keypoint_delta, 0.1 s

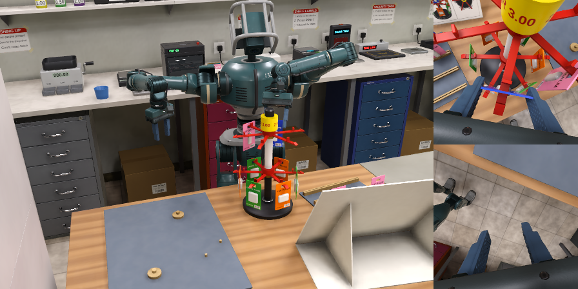R -241 658 1523, 1 100 1, -65 1 -76, 46. L 202 605 1467, -15 85 -50, -95 1 31, 62. Base. Camera 907, -1 42 91, 100 3 0

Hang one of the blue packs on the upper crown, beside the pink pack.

R500500500 L475501505520499482517500508
